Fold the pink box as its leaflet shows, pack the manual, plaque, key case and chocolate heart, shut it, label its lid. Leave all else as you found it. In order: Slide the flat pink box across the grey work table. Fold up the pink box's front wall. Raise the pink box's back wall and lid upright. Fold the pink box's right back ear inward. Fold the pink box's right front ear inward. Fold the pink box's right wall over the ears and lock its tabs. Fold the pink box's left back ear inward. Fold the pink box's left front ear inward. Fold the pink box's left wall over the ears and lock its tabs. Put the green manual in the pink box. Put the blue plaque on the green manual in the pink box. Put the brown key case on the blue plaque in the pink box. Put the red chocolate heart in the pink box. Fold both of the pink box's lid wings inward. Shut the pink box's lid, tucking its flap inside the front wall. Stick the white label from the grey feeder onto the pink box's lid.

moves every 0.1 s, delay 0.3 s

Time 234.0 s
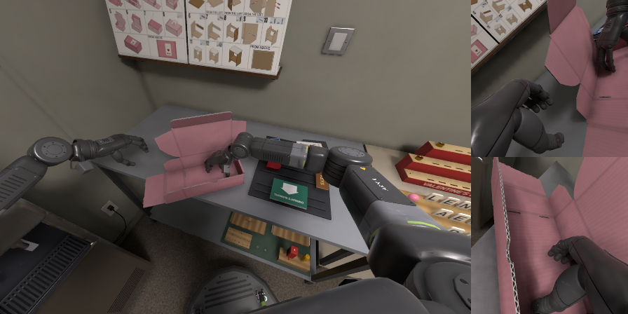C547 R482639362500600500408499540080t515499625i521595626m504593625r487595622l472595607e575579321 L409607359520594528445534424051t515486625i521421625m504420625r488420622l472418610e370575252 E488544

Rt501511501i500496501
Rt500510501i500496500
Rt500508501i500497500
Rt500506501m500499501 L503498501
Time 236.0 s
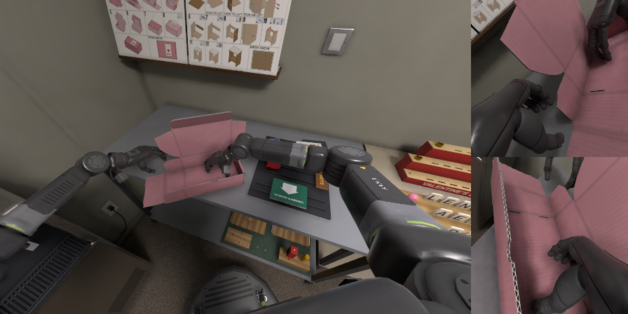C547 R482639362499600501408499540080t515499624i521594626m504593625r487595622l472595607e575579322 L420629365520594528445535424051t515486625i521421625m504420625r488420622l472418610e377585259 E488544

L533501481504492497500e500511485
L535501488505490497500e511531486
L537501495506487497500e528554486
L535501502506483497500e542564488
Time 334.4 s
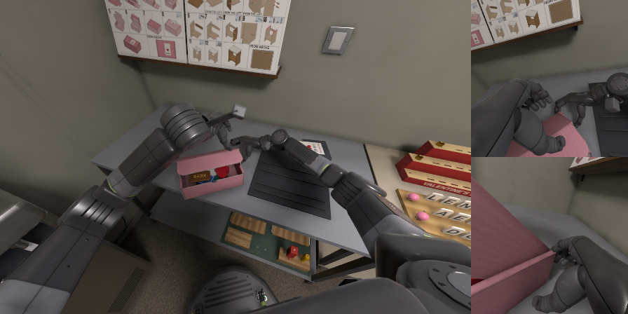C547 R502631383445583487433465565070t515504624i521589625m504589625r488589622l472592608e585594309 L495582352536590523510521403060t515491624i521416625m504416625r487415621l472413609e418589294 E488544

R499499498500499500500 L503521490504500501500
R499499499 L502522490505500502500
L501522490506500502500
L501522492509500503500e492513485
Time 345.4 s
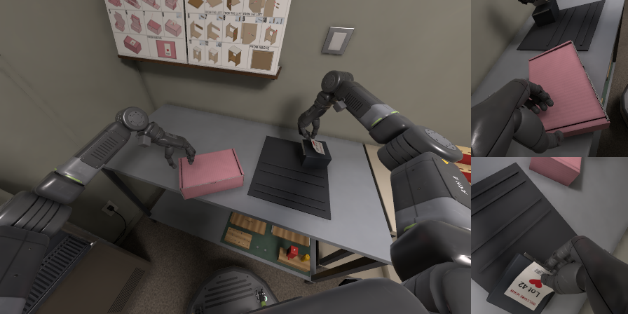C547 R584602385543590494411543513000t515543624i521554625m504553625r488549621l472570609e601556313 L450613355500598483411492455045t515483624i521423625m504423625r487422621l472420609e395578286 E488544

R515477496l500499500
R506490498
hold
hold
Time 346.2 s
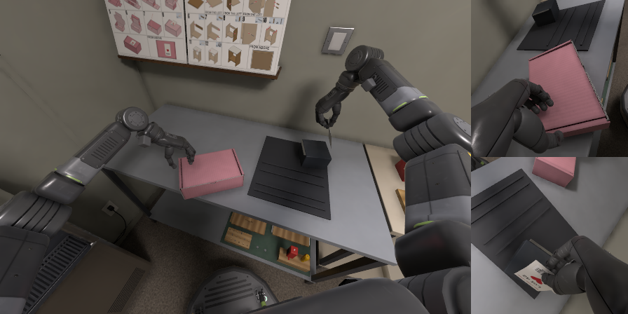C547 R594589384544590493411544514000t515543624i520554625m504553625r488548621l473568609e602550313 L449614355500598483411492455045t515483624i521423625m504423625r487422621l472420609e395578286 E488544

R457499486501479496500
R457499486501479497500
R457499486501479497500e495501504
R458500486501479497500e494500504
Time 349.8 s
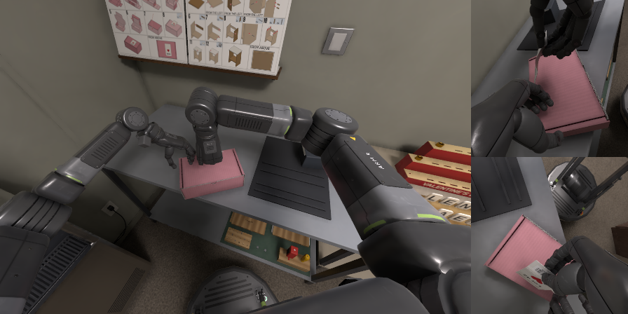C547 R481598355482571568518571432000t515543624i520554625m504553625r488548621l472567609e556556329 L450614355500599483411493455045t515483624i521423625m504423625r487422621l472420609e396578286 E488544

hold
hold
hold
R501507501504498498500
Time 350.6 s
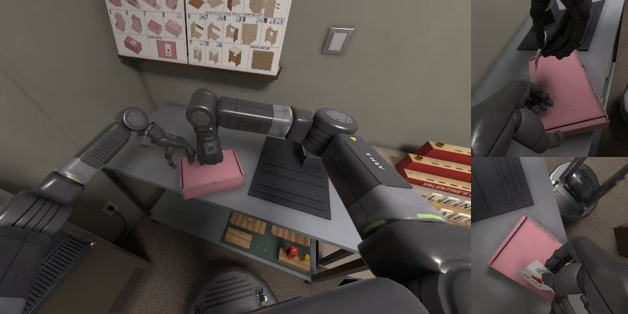C547 R482601356482568571522573435000t515543624i520554625m504553625r488548621l472567609e556557329 L450614355500598483411493455045t515483624i521423625m504423625r487422621l472420609e396578286 E488544

R502517494497499499500 L522499507
R503516493492500498500 L529500509
R503517492488500497500 L531500510
R502515494485500496500 L530500510501500499500e518497513
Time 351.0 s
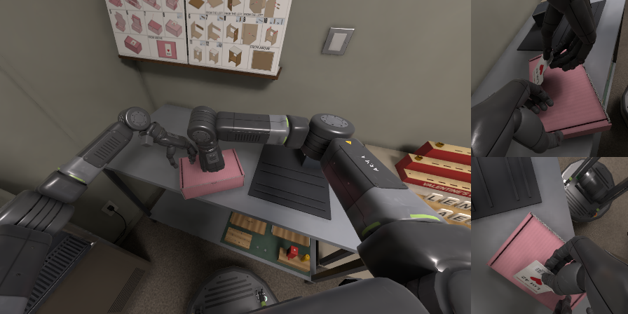C547 R482608356482567572526574438000t515543624i520554625m504553625r488548621l472567609e556560329 L454614357500598483411492455045t515483624i521423625m504423625r487422621l472420609e399578288 E488544

R501513495484500496500 L529500509
R501508497489500497500 L524503507
L520506506
L512509503
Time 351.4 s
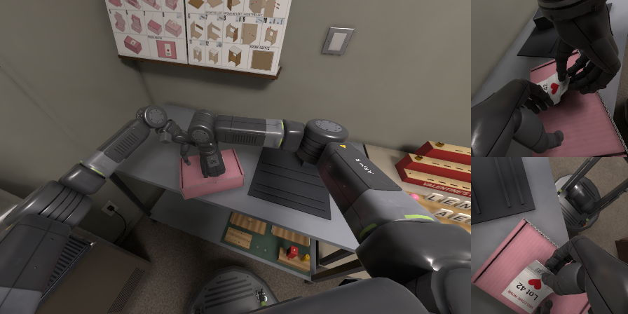C547 R483615353486580559529560426000t515543624i520554625m504553625r488548621l472567609e553564328 L465614360501599483411493455045t515483624i521423625m504423625r487422621l472420609e406577293 E488544

L505511500
L500508499
L500503499
hold
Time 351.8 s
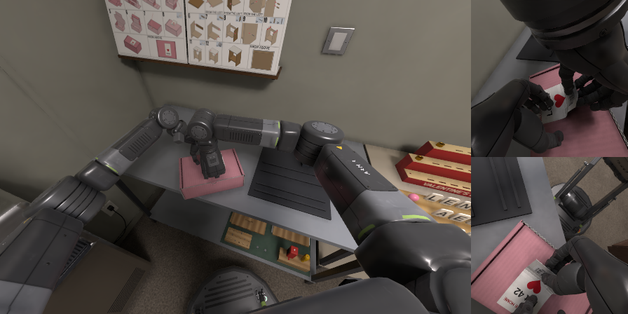C547 R483616353486582555530557423000t515543624i520554625m504553625r488548621l472567609e552564328 L470618362501599483411493455045t515483624i521423625m504423625r487422621l472420609e410579295 E488544

hold
Rt500507498i500495499m500497499 Lm499499501
Rt500499500i500499500m500499500
Ri500501500m500501500r500501500l500501500
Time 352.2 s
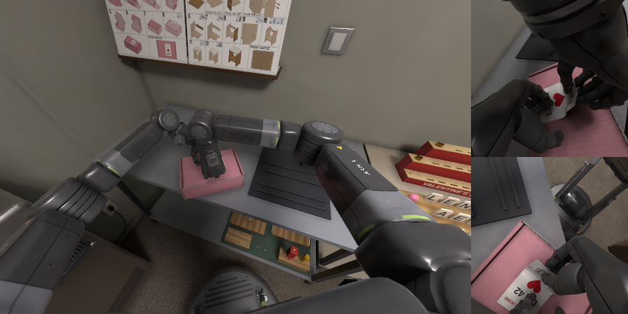C547 R483616353486582555530557423000t515543624i520554625m504553625r488548621l472567609e552564328 L471618362502599484411494455045t515483624i521423625m504424625r487422621l472420609e410579295 E488544

Rt500499500i500502500m500502500r500502500l500502500 Lm499498501
Rt500499500i500503500m500503500r500503500l500503500
Rt500497500i500504500m500503500r500504500l500504500
Rt500490500i500510500m500508500r500511500l500508500
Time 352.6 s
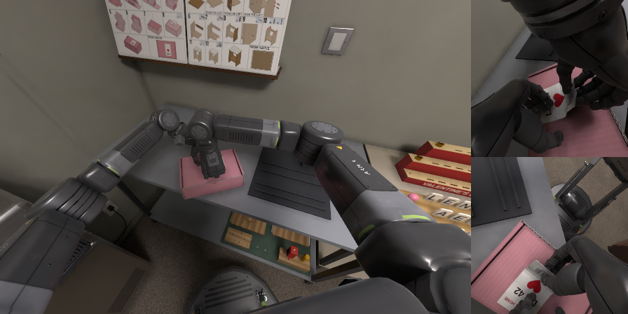C547 R483616353486582555530557423000t515541624i520555625m504554626r488549621l472567609e552564328 L471618363502599484411494455045t515483624i521423625m504424625r487422621l472420609e410579295 E488544

Rt500485500i500517499m500513499r500515501l500513500 Lm500497501
Rt500487500i500519499r500512500l500509500
Ri501516499m500507500r500510500l500503500
Ri501511499r500506500l500498500
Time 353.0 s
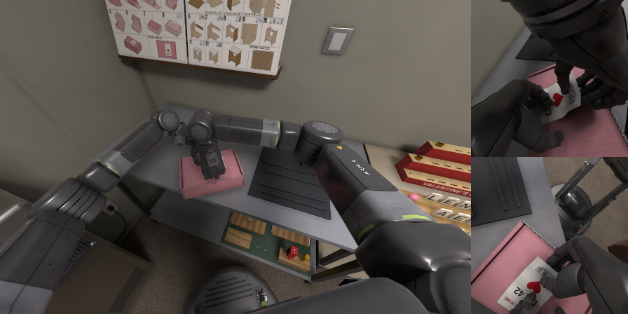C547 R483616353486582556530557423015t515533624i520563625m504562625r488559621l472576609e552564328 L471618362502599484411494455045t515483624i521423625m504424625r487422621l472420609e410579295 E488544

Rt500498500i501497501l500496500
Ri500492501l500496500
Rl500496500
Ri500495501l500496500
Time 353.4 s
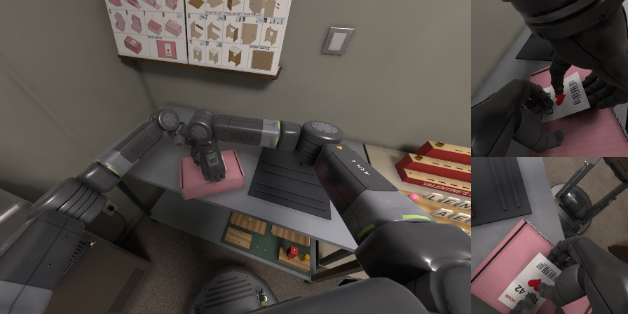C547 R483616353486582555530557423034t515525624i521578624m504569625r488569621l472578609e552564328 L471618363502599484411494455045t515483624i521423625m504423625r487422621l472420609e410579295 E488544

R500499499l500496500 Lm499497501
R501499496
R503499490
R505498484
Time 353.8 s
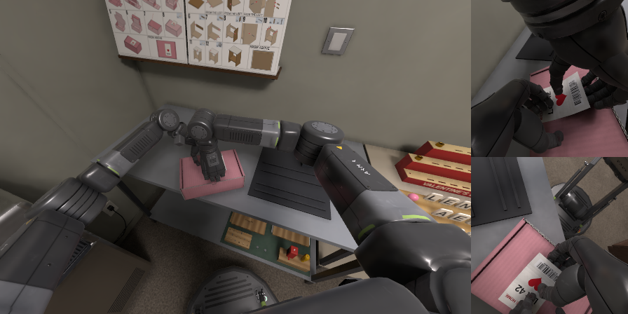C547 R483616353486582555530557423030t515524624i521570626m504569625r488570622l472573609e552564328 L471618363502599484411494455045t515483624i521423625m504423625r487422621l472420609e410579295 E488544

R505498482
R511494484
R520487490
R530481496500502501500e530489500 Lm500497502
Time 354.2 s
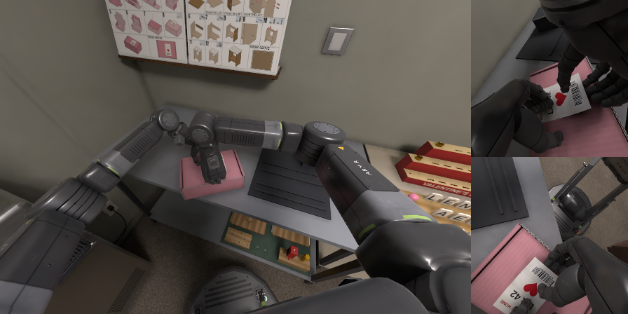C547 R484615349486582556530557423030t515524624i521569626m504569625r488570622l472572609e554564328 L471618363502599484411494455045t515483624i521423625m504423625r487422621l472420609e410579295 E488544

R538478503500504503500
R541480508502508506500
R542484511503511509500
R541488512503514511500
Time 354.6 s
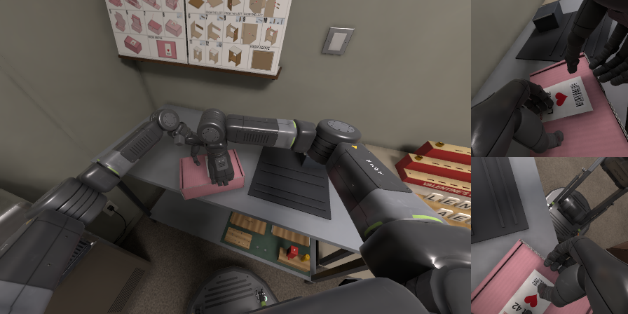C547 R494609346486582556527558423030t515524624i521569626m504569625r488570622l472572609e566561328 L471618363502599484411494455045t515483624i521423625m504423625r487422621l472420609e410579295 E488544

R540489513503515511500 Lm500496501
R540488512504515511500
R540488512504514511500
R540488512504514511500
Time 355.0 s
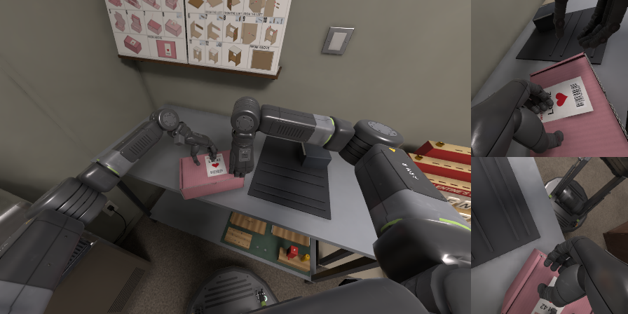C547 R510604351486577562505563423030t515524624i521569626m504569625r488570622l472572609e585561322 L470618363502599484411494455045t515483624i521423625m504424626r487422621l472420609e410579295 E488544

R539489512504514511500
R531491510503512509500 Lm500495501
R517495505
hold
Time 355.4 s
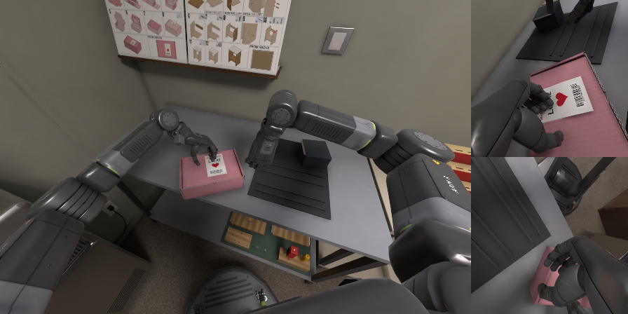C547 R526599356487571569481566428030t515524624i521569626m504569625r488570622l472572609e602561312 L470618363502599484411494455045t515483624i521423625m504424625r487422621l472420609e410579295 E488544

Lm499495501
hold
hold
hold
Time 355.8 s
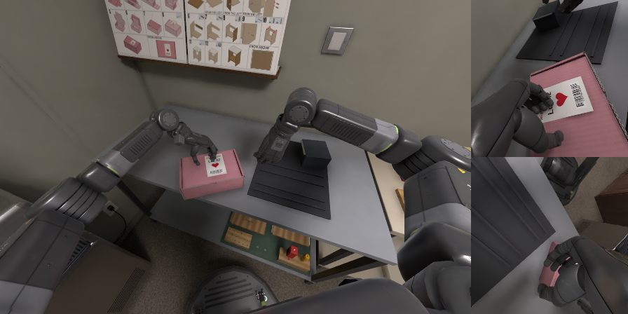C547 R531598357488570570474566430030t515524624i521569626m504569625r488570622l472572609e606561309 L470618363502599484411494455045t515483624i521423625m504423625r487422621l472420609e410579295 E488544

R499499499
R498499499
hold
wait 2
L499494499
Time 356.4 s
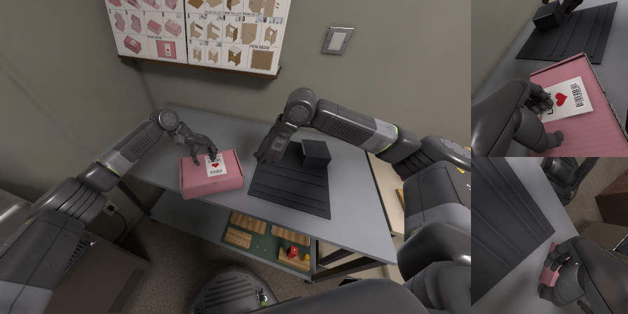C547 R530598357488570570474566430030t515524624i521569626m504569625r488570622l472572609e606561309 L470618363502599484411494455045t515483624i521423625m504423625r487422621l472420609e410579295 E488544

L502488499
L515488502
L528495504500501500500m501503499
L524506503m501504499
L511511501500501500500
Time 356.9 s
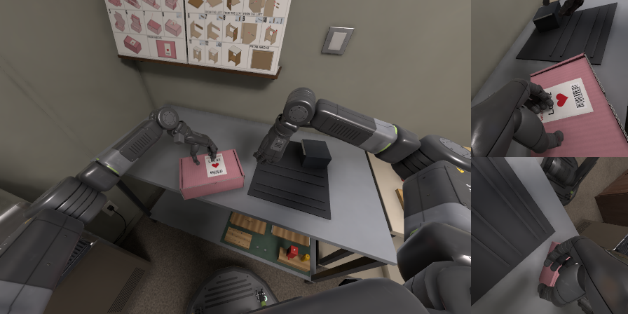C547 R530598357488570570474566430030t515524624i521569626m504569625r488570622l472572609e606561309 L471616363501599483411494455047t515483624i521423625m503419626r487422621l472420609e411577296 E488544

L500509499
L498502499
L498494498
L497488496
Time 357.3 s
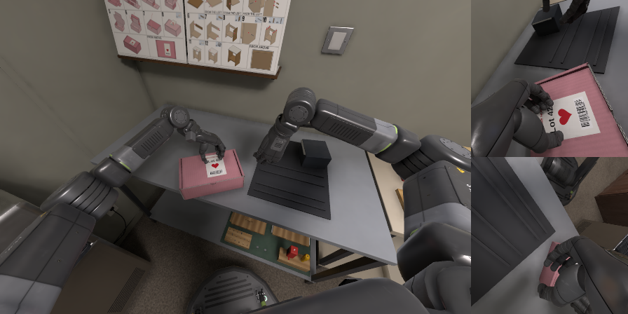C547 R530598357488570570474566430030t515524624i521569626m504569625r488570622l472572609e606561309 L478618364501599483410493456046t515483624i521423625m504423625r487422621l472420609e416578298 E488544

L492488481
L487496467
L489506471e475509483
L494511487
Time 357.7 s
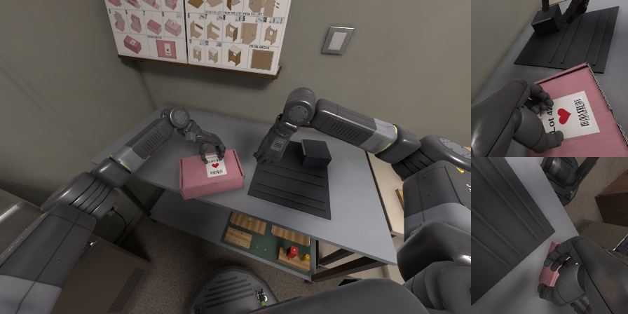C547 R530598357488570570474566430030t515524624i521569626m504569625r488570622l472572609e606561309 L478616363501599483410494456046t515483624i521423625m504423625r487422621l472420609e416578298 E488544

L499510497
L500504500
L500493499
L502487497
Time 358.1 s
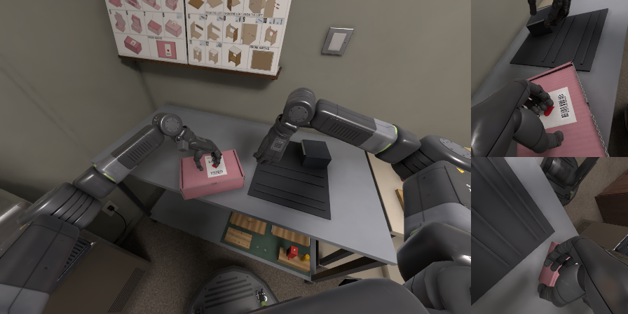C547 R530598357488570570474566430030t515524624i521569626m504569625r488570622l472572609e606561309 L475618355501599483410494456045t515483624i521423625m504423625r487422621l472420609e407581293 E488544

L514488487
L525495478
L522506481
L510512491
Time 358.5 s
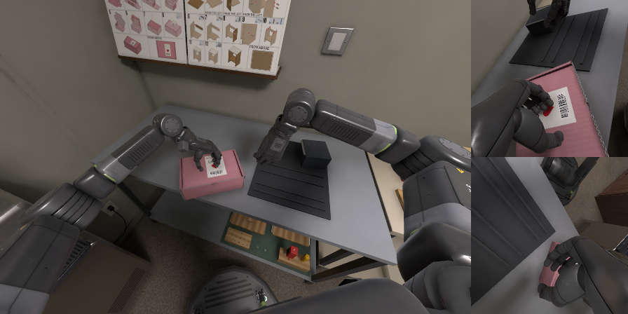C547 R530599357488570570474566430030t515524624i521569626m504569625r488570622l472572609e606561309 L476616354501599483410494456045t515483624i521423625m504423625r487423621l472420609e407580293 E488544

L501511498
L499503499
L498493499
L495487498
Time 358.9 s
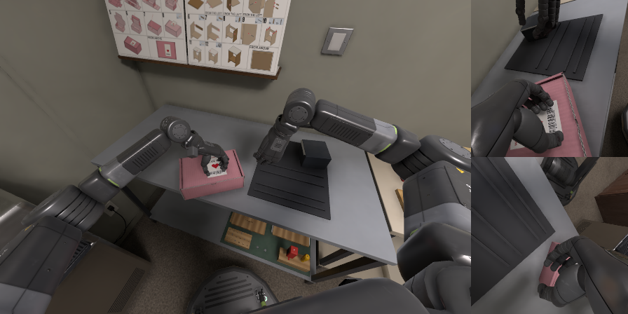C547 R530599357488570570474566430030t515524624i521569626m504569625r488570622l472572609e606561309 L482619349501599483410493456045t515483624i521423625m504423625r487423621l472420609e408583292 E488544

L478487494
L461495489
L465506490
L484512494
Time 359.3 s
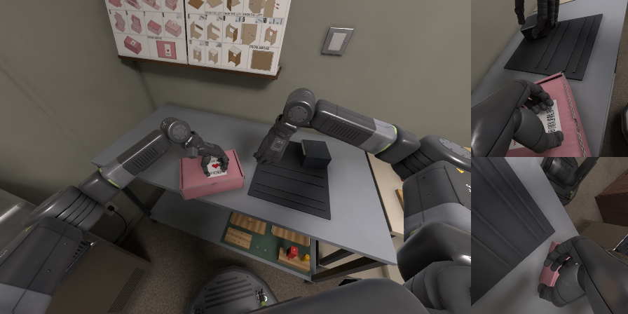C547 R530599357488570570474566430030t515524624i521569626m504569625r488570622l472572609e606561309 L481616349501599483410494456045t515483624i521423625m504423625r487423621l472420609e406582291 E488544

L498510498
hold
L501493500
L498487500
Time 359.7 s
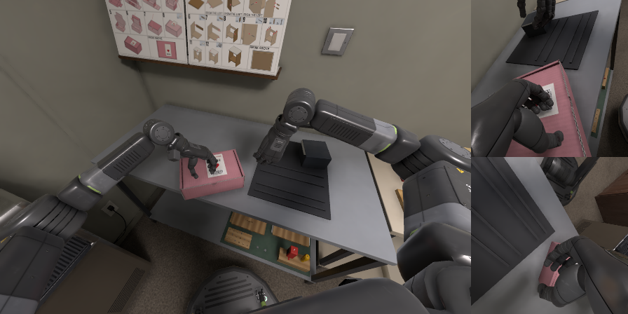C547 R530598357488570570474566430030t515524624i521569626m504569625r488570622l472572609e606561309 L471619346501599483410494456045t515483624i521423625m504423625r487423621l472420609e400584287 E488544

L487487503e493490501
L474494506
L466498508
L466498508
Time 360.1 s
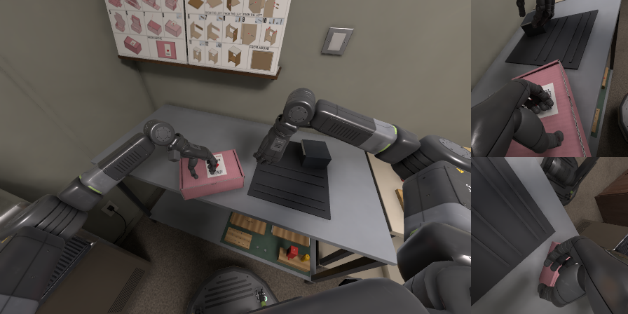C547 R530599357488570570474566430030t515524624i521569626m504569625r488570622l472572609e606561309 L471617346501599483410494456045t515483624i521423625m504423625r487423621l472420609e400583287 E488544

L478499505
L490499502
hold
hold
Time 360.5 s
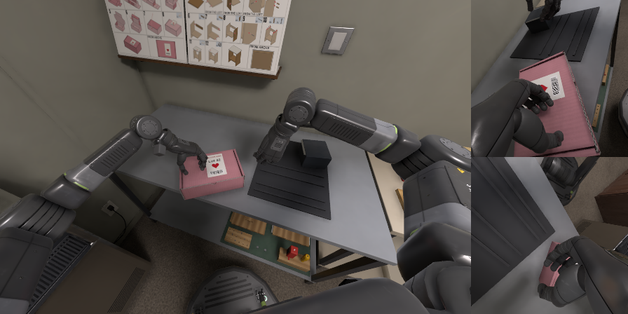C547 R530598357488570570474566430030t515524624i521569626m504569625r488570622l472572609e606561309 L459615350501599483410494456045t515483624i521423625m504423625r487423621l472420609e395580285 E488544

hold
L500503499
L500507499
L500510499
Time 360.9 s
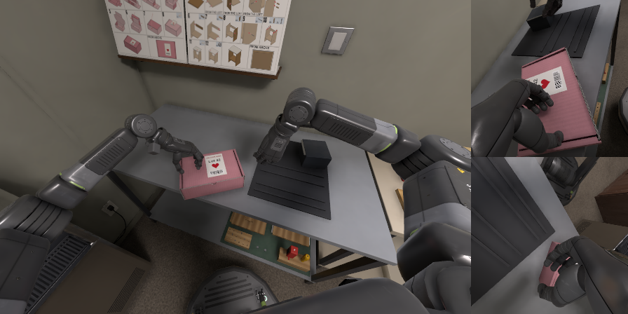C547 R530598357488570570474566430030t515524624i521569626m504569625r488570622l472572609e606561309 L458615350501599483410494456045t515483624i521423625m504423625r487423621l472420609e395580285 E488544

L500509499
L500506499
hold
L500502503
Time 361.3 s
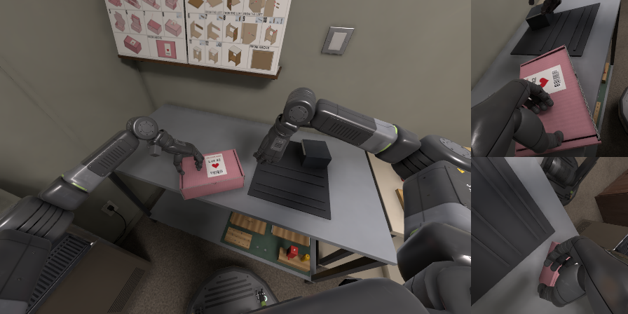C547 R530598357488570570474566430030t515524624i521569626m504569625r488570622l472572609e606561309 L458618350501599483410493456045t515483624i521423625m504423625r487423621l472420609e395582285 E488544

L500502508
L501502514m499498501
L501502517r500499501
L502502519m499496502r500498501
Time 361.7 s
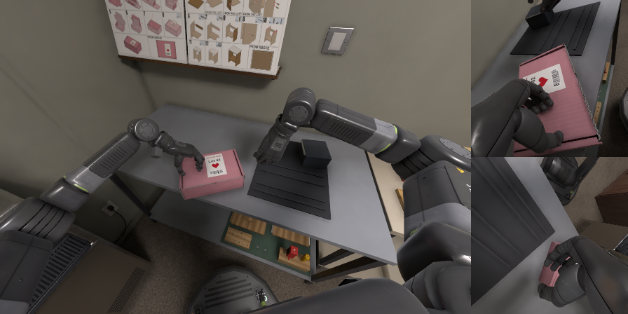C547 R530598357488570570474566430030t515524624i521569626m504569625r488570622l472572609e606561309 L458619351502599484410494456045t515483624i521423625m505425624r487423621l472420609e396582285 E488544

L502502518
L501502514m499495502
L500502509m499494502r499497501
L499503505m499493502r499496501
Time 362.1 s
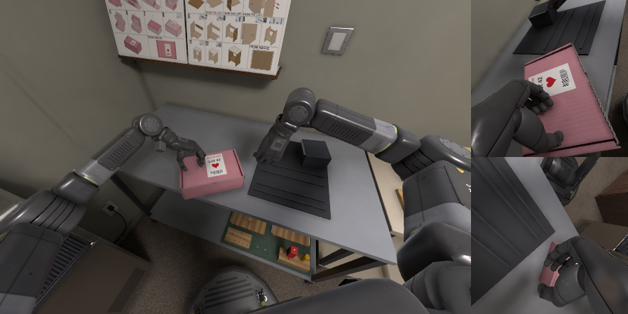C547 R530598357488570570474566430030t515524624i521569626m504569625r488570622l472572609e606561309 L459618358502599484410494456044t515483624i521423625m504426624r488425621l472420609e402580290 E488544

hold
L499503500m499493502
hold
Lm500493502
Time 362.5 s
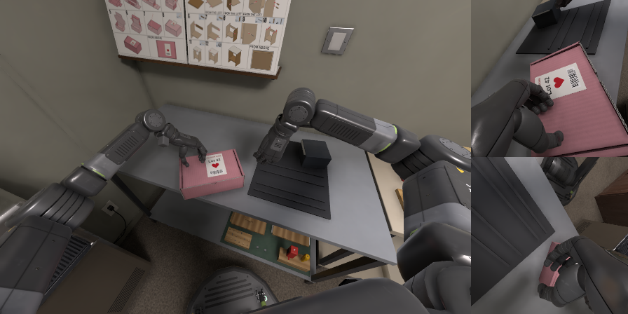C547 R530598357488570570474566430030t515524624i521569626m504569625r488570622l472572609e606561309 L460618362502599484410494456044t515483624i521423625m504425625r488424622l472420609e404579292 E488544

R502498500t500495500i500505500m500506500r500506500l501506500 L499497499t500505500i500495500m500486501r499490500l500496500
R506495500t500489500i500511500m500511500r500511500l501511500 L499485499t500511500i500489500m500478500r500486500l500489500
R509493500t500484500i500516500m500516500r500516500l500515500 L494474495500497500500t500516500i500484500m500472499r500481499l500486498
R510492499t501482500i500518500m500518500r500518500l500516498 L484469487500492498500t500518500i500483500m500483498r501484499l500486496
R510492498t501481500i500518499m500518499r500517500l500515496 L474473479500487496500m500495500r500490500l500491496e464496475
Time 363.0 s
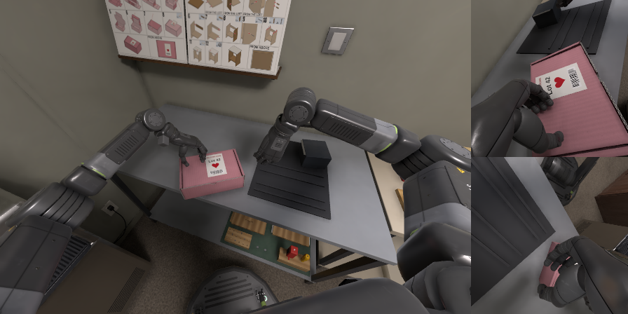C547 R531598357488570570474566430039t514520624i521574626m504574626r488575622l473577610e607560308 L460617361501599483410494456057t515487624i521419625m504413626r487415622l472415610e404578292 E488544

R510492498t500485500i500514499m500514499r500514500l500512496 L468478474501484494500i500494500m500503500r500497500
R510492499m500509500 L465481473501483494500
R510492500 L465483474501483494500
R510493500 L466483475500483494500
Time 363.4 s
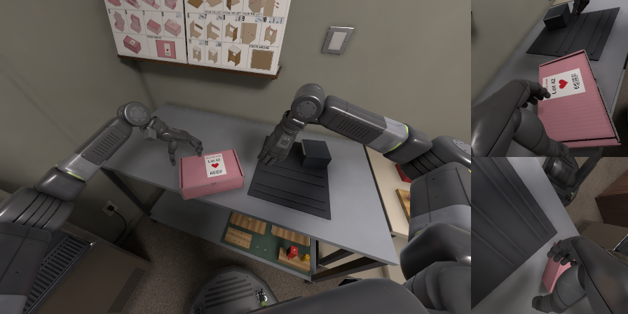C547 R535595357488570570474566430083t515498624i521596625m504595625r488596622l472597606e609559306 L452606355508599485418498443090t515505624i521402625m504398625r487399622l472403606e392576284 E488544

R510493500 L467483474500483494500
R511493499e508494493 L466482473500483494500
R511492500 L466482473501483494500
R509494499 L473486478501487495500
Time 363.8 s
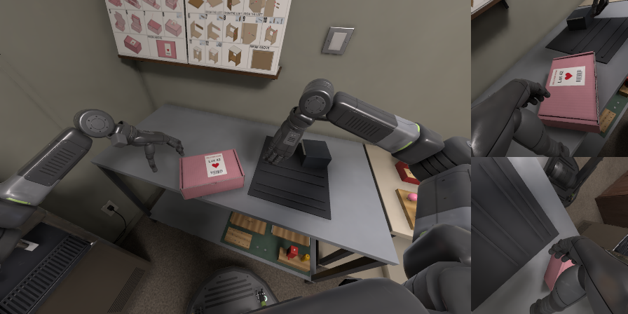C547 R540593358488570570474566430090t515494624i521599625m504600625r488599622l472598606e612558304 L438600346519598489434505425090t515506624i521401625m504400625r487400622l472402606e378576268 E488544

L486493488500493497500
hold
hold
L501499500
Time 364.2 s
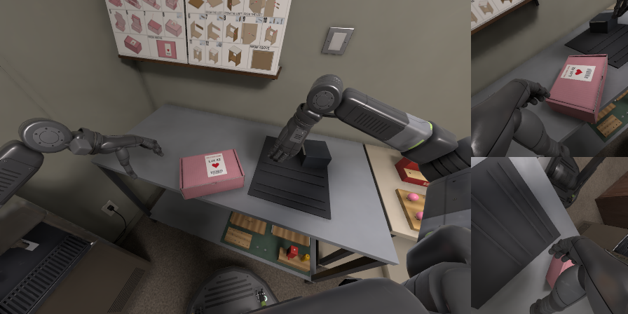C547 R543590358488570570474566430090t515494624i521599625m504600625r488599622l472598606e614556303 L428595338527596495448510415090t515506624i521401625m504400625r487400622l472402606e370574254 E488544

hold
hold
hold
hold
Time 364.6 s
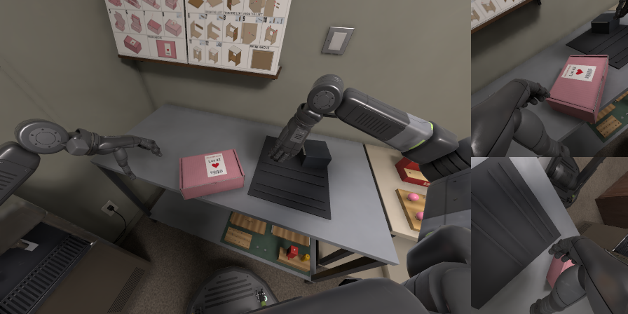C547 R543591358488570570474566430090t515494624i521599625m504600625r488599622l472598606e614556302 L429595338527596494449509415090t515506624i521401625m504400625r487400622l472402606e370574254 E488544

L500498499
hold
hold
hold
hold
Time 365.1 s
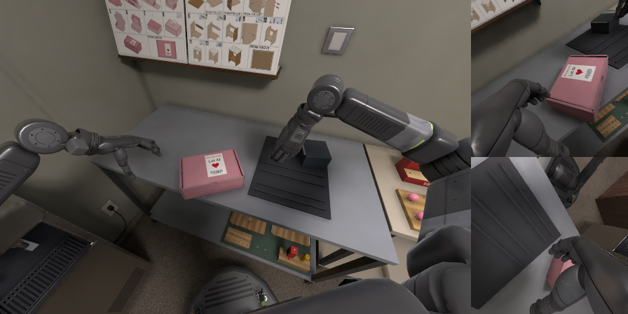C547 R543591358488570570474566430090t515494624i521599625m504600625r488599622l472598606e614556302 L429594338527596494448509415090t515506624i521401625m504400625r487400622l472402606e370574254 E488544

hold
hold
hold
hold
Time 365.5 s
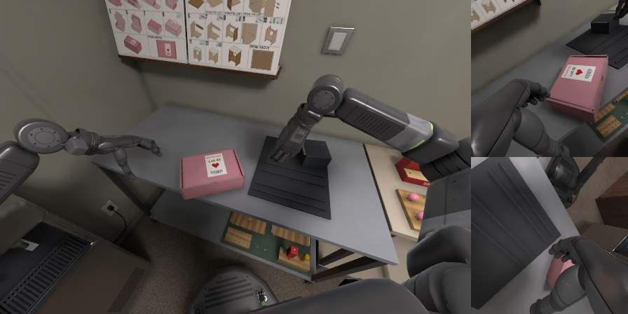C547 R543591358488570570474566430090t515494624i521599625m504600625r488599622l472598606e614556302 L429594338527596494448509415090t515506624i521401625m504400625r487400622l472402606e370574254 E488544

hold
hold
hold
hold
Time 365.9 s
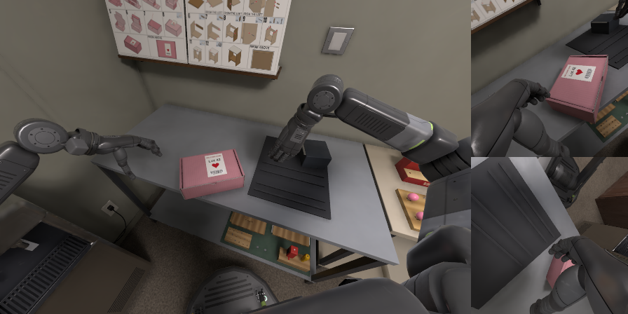C547 R543591358488570570474566430090t515494624i521599625m504600625r488599622l472598606e614556302 L429594338527596494448509415090t515506624i521401625m504400625r487400622l472402606e370574254 E488544

done
